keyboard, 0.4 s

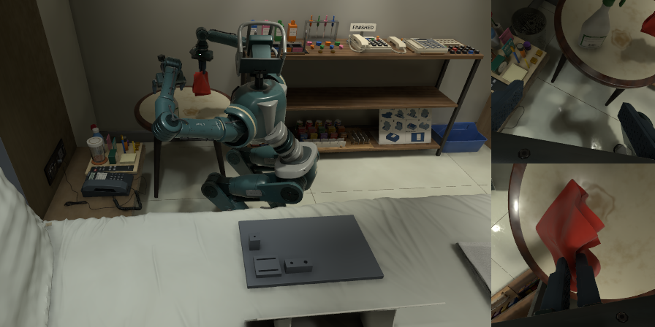R -212 788 1960, -1 100 0, -95 -1 31, 9. L -320 696 1509, -25 76 59, 92 0 39, 110. Base. Camera 1547, 2 59 81, 100 -4 0

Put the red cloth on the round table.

R> a20 f27 w72 e15 x1
